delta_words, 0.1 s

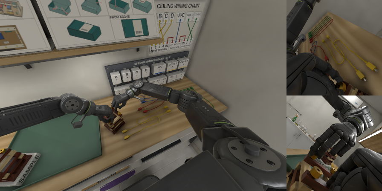R -162 455 346, -48 80 -36, -64 -60 -49, 0, tips 17 37 67, 14 41 105, 5 37 62, -9 33 56, -18 32 50. L -182 446 272, 1 100 1, -91 1 -41, 1, tips 13 -31 103, 21 -53 107, 4 -36 100, -8 -36 47, -18 -35 43. Base. Head -25 44. Camera 571, 0 69 72, 100 0 0

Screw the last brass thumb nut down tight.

R down 15 tipright 1t500500500i506477487m500499500r500500500l500500500 L right 1 down 2 cw 1 close 1t505468481i493531483m501492505r500501500l500500500 B500500500
